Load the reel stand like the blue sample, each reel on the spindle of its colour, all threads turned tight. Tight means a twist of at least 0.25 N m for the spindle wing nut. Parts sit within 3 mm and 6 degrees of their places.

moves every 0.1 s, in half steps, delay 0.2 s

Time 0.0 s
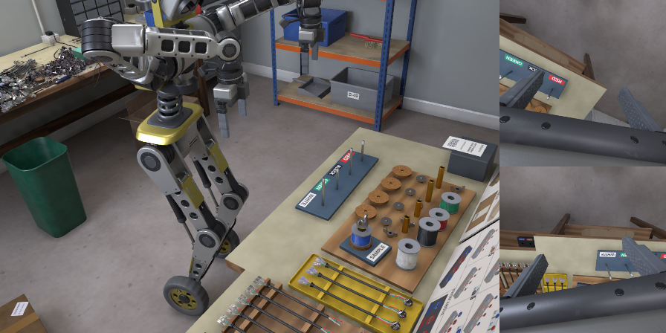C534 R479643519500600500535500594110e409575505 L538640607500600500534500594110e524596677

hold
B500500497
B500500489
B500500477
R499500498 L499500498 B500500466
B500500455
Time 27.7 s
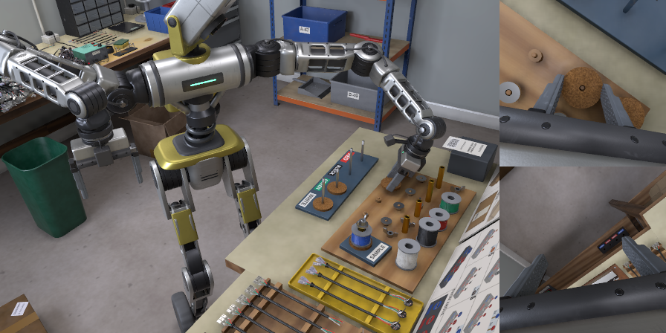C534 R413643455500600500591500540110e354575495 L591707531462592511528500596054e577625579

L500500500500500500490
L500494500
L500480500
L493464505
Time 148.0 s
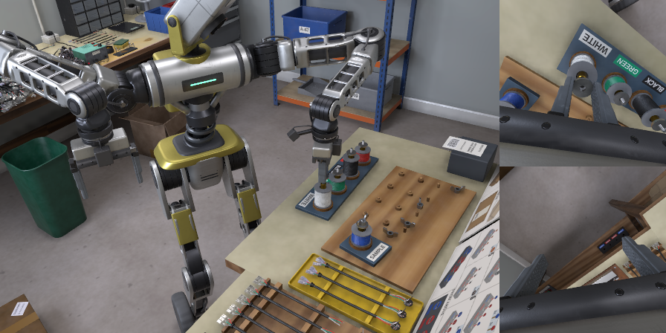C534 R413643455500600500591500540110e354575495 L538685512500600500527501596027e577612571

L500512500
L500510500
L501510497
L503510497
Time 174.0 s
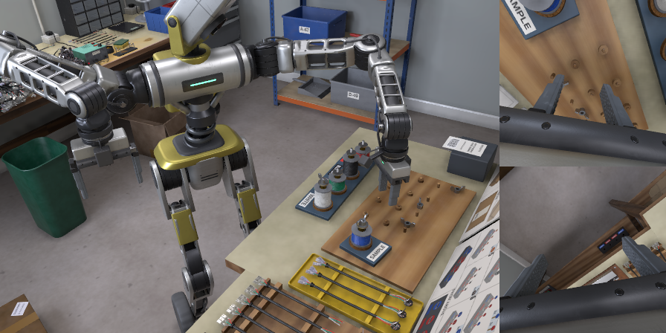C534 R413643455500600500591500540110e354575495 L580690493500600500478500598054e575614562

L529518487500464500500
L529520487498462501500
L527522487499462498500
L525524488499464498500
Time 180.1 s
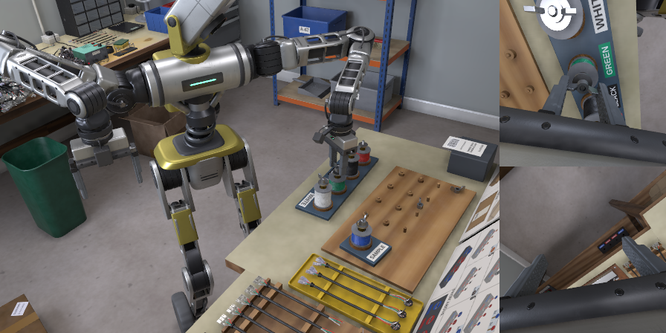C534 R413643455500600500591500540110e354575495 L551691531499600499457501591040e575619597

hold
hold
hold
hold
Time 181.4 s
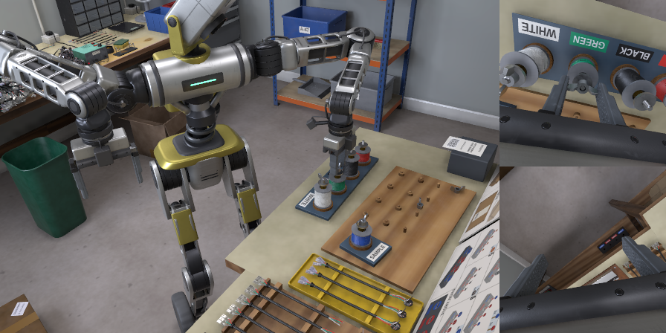C534 R413643455500600500591500540110e354575495 L551691531499600500565501576040e575620597

hold
L499500498500500500512
hold
hold
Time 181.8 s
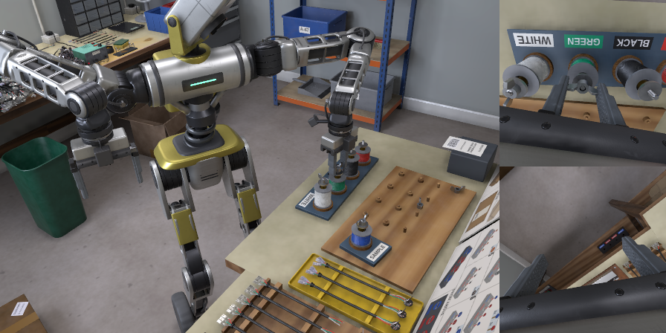C534 R413643455500600500591500540110e354575495 L551691531499600500573501569040e575620597

hold
hold
L500490500
L500478500
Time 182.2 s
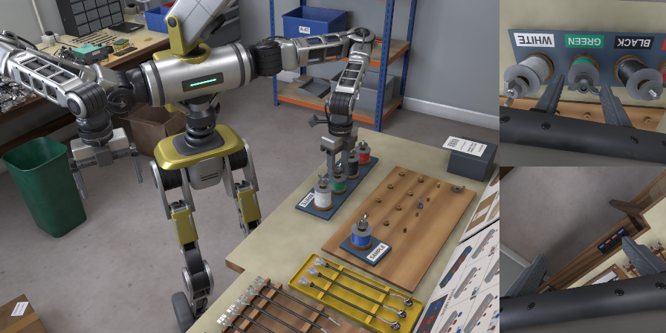C534 R413643455500600500591500540110e354575495 L551691530499600500573501568052e575620597

L500472500
L499474503
L493482509
L484490515
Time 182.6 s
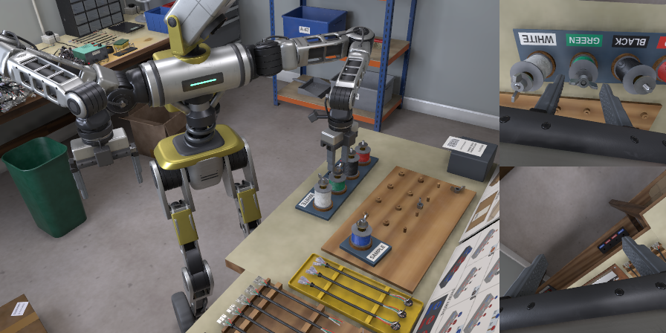C534 R413643455500600500591500540110e354575495 L551687530499600500573501569052e574619598

L487496511
hold
hold
hold
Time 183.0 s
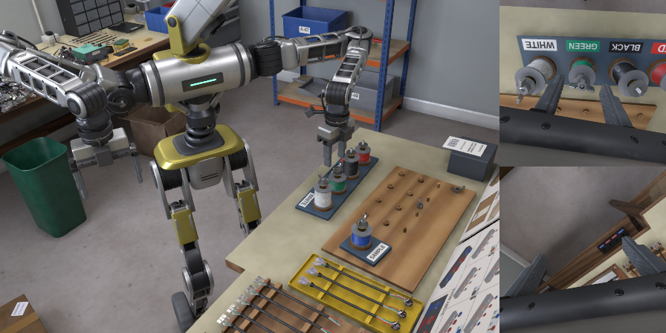C534 R413643455500600500591500540110e354575495 L549685533499600500573501569052e574620600

L500500500500500500460
L500500500500500500460
L500500500500500500465
hold
hold
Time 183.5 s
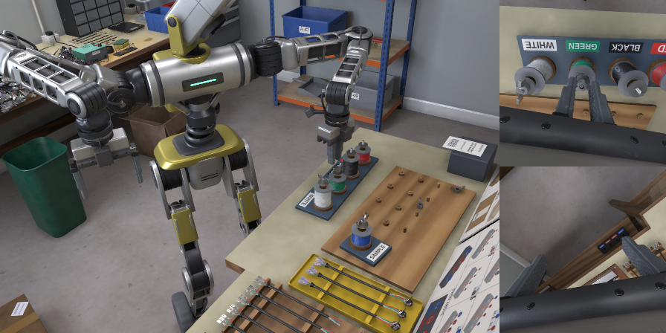C534 R413643455500600500591500540110e354575495 L549685533499600500573501569012e574620600

hold
L495504504
L488512513499500498500
L486518514499492498500
L492518507500476500500
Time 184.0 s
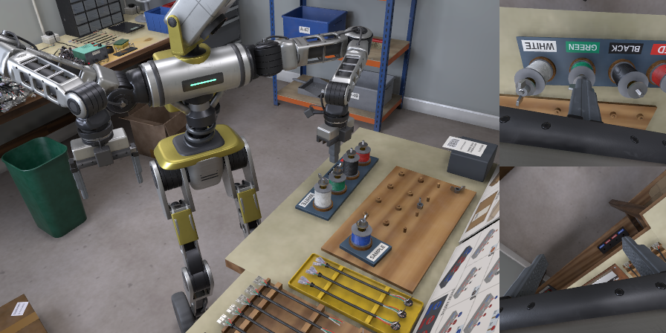C534 R413643455500600500591500540110e354575495 L548685533499600500573501569000e574620600

L511512506500466500500
L534506510500462500500
L546502503500462500500
L545500483500464500500
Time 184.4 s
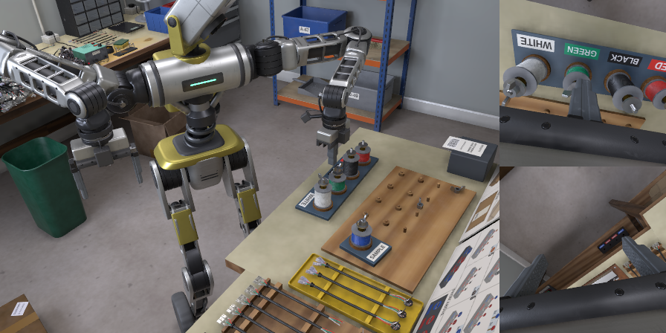C534 R413643455500600500591500540110e354575495 L549689535500600499559500581000e573620602

L532500462500464500500
L515500449500462500500e517486444
Re500494500 L488500453500464500500e517482440
L467500459499464498500
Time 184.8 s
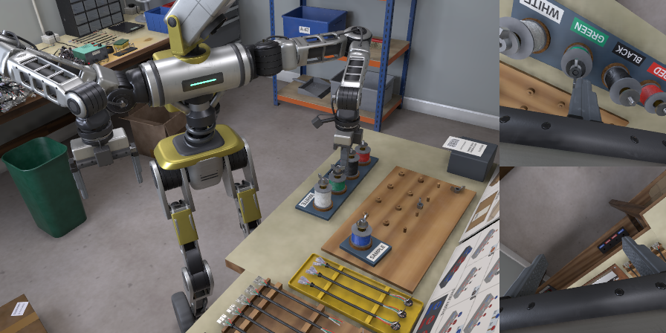C534 R413643455500600500591500540110e354575495 L556689532500600500537500593000e573620601

L452500482499464498500
L449500511500464500500
L459500533498462501500
L480500548498462501500
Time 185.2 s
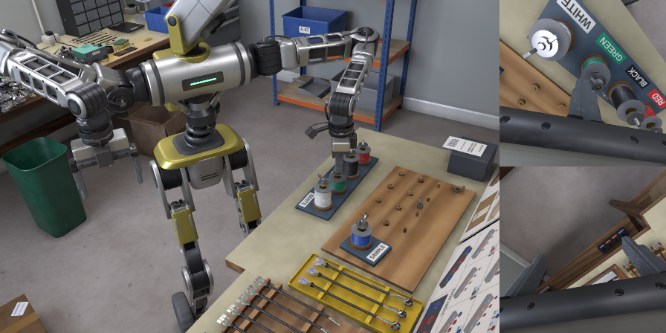C534 R413643455500600500591500540110e354574495 L549689525500600500507500600000e576617590

L504502550500464500500
L528502545503464501500
L545500523500462500500
L553500499500462500500
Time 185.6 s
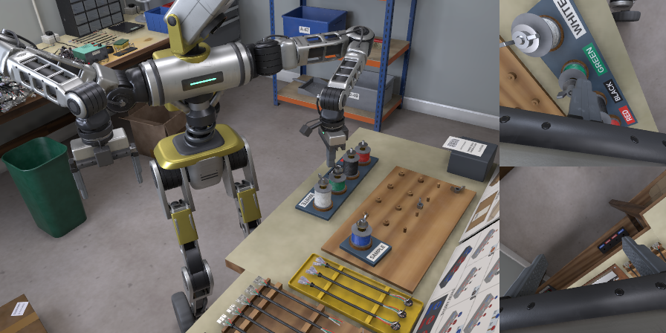C534 R413643455500600500591500540110e354574495 L547689534500600499479501598000e574619598

L546500474500462500500
L526500456502464499500
L503500447499464498500
L479500452499464498500
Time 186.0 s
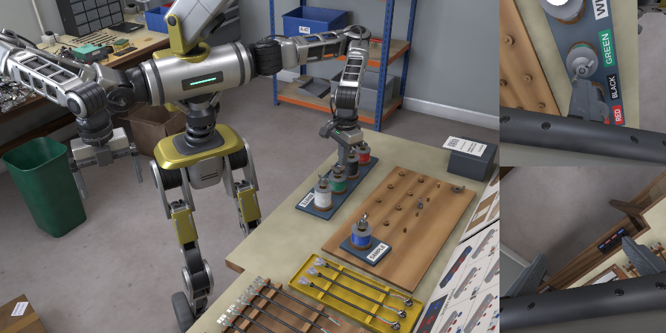C534 R413643455500600500591500540110e354574495 L556689533500600500452500588000e573620603

L461500470499464498500
Re501500502 L448500492498464501500e504492473
L452500519498462501500
L466500539498462501500
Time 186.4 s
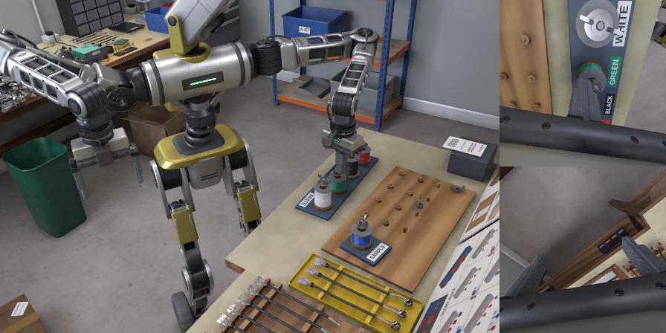C534 R413643455500600500591500540110e354574495 L551689525501600500430500572000e576618591

L490502551501464502500
L517502549501464502500
L535500536500462500500
L551500515502462499500
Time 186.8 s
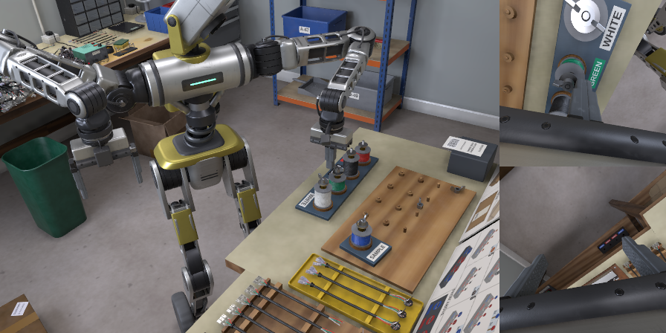C534 R413643455500600500591500540110e354574495 L546689533500600499413500550000e575619596

L549500488502464499500
L539500463500464500500
L519500450499462498500
L491500450499462498500
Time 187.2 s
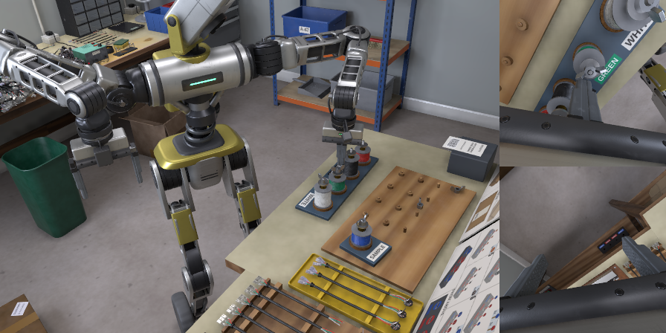C534 R413643455500600500591500540110e354574495 L555689534500600500403500524000e572620603

L469500458499464498500
L453500479500464500500
L450500504498464501500
L458500529500464500500
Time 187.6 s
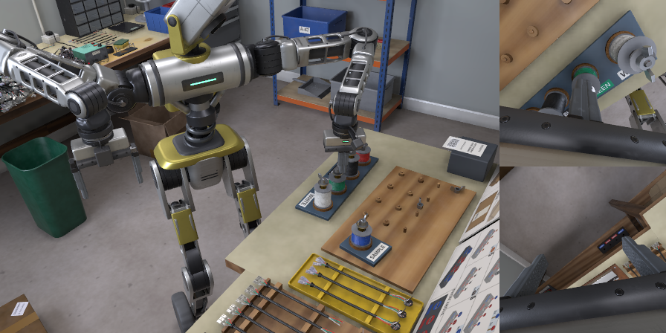C534 R413643455500600500591500540110e354574495 L553690525500600500400500496000e576618592

L477500545500462500500
L501502551500462500500
L524502546501462502500
L545500528501464502500
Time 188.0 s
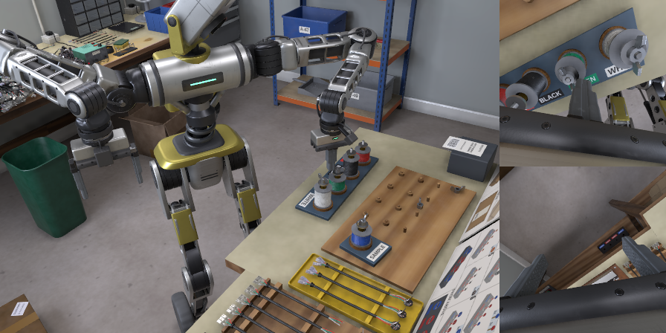C534 R413643455500600500591500540110e354574495 L546690531500600499405500468000e575619594

L551500504502464499500
L547500477501462497500
L529500459500462500500
L510500447499464498500
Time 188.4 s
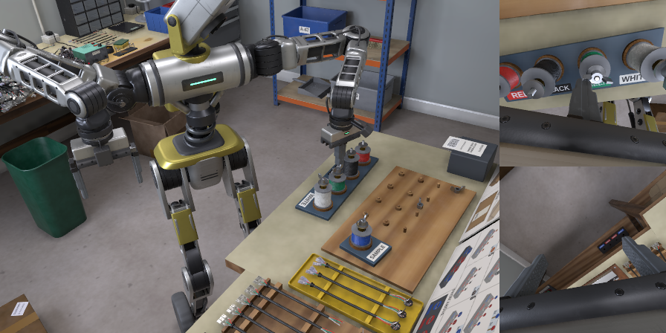C534 R413643455500600500591500540110e354574495 L554690535500600500418500443000e572620604

Re501500502 L483502451499464498500e516486440
L461500466499464498500e512484448
L451498489498464501500
L451500517498462501500
